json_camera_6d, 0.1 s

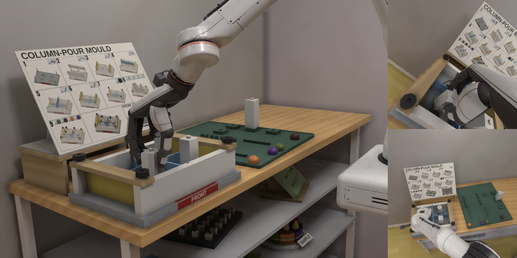R -100 69 1059, 4 98 22, -79 -10 60, 35, tips 22 37 176, 34 97 177, 9 90 177, -15 61 80, -31 59 73. Base. Camera 426, -4 -97 -23
{"arm": {"position": [-0.100, 0.069, 1.059], "rotation": [-0.608, 0.196, -0.770, -0.793, -0.103, 0.600], "gripper": 0.035, "thumb": [0.022, 0.037, 0.176], "index": [0.034, 0.097, 0.177], "middle": [0.009, 0.090, 0.177], "ring": [-0.015, 0.061, 0.080], "little": [-0.031, 0.059, 0.073]}, "base": [0.000, 0.000, 0.000]}

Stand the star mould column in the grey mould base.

{"arm": {"position": [-0.100, 0.069, 1.059], "rotation": [-0.608, 0.196, -0.769, -0.793, -0.103, 0.601], "gripper": 0.052, "thumb": [0.021, 0.029, 0.176], "index": [0.033, 0.106, 0.178], "middle": [0.009, 0.102, 0.178], "ring": [-0.015, 0.058, 0.089], "little": [-0.030, 0.056, 0.078]}, "base": [0.000, 0.000, 0.000]}
